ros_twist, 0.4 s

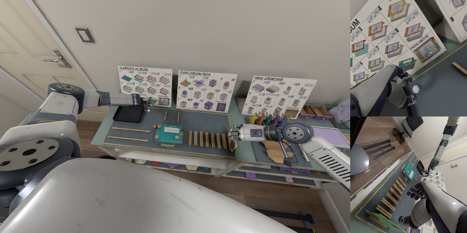R 469 -189 222, 35 7 -93, -25 97 -3, 60, tips 15 9 125, 21 84 125, 4 84 125, -12 85 122, -27 87 109. L 588 439 55, 0 0 -100, -97 -25 0, 34, tips 15 -22 124, 23 -71 125, 7 -71 126, -9 -40 66, -21 -39 60. Base. Head 21 55. Camera 118 26 770, 54 20 -82, 36 -93 0

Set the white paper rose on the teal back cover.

right_twist: {linear: {x: 0.000, y: 0.000, z: 0.000}, angular: {x: 0.00, y: 0.00, z: 0.00}}
right_gripper: {position: 0.059}
right_thumb: {thumb_x: 0.000, thumb_y: 0.000, thumb_z: 0.000}
right_index: {index_x: 0.000, index_y: 0.000, index_z: 0.000}
right_middle: {middle_x: 0.000, middle_y: 0.000, middle_z: 0.000}
right_ring: {ring_x: 0.000, ring_y: 0.000, ring_z: 0.000}
right_little: {little_x: 0.000, little_y: 0.000, little_z: 0.000}
left_twist: {linear: {x: 0.001, y: 0.001, z: -0.006}, angular: {x: 0.00, y: 0.00, z: 0.00}}
left_gripper: {position: 0.034}
left_thumb: {thumb_x: 0.000, thumb_y: 0.000, thumb_z: 0.000}
left_index: {index_x: 0.000, index_y: 0.000, index_z: 0.000}
left_middle: {middle_x: 0.000, middle_y: 0.000, middle_z: 0.000}
left_ring: {ring_x: 0.000, ring_y: 0.000, ring_z: 0.000}
left_little: {little_x: 0.000, little_y: 0.000, little_z: 0.000}
cmd_vel: {linear: {x: 0.000, y: 0.000}, angular: {z: 0.000}}
head: {pan: 0.00, tilt: 0.00}
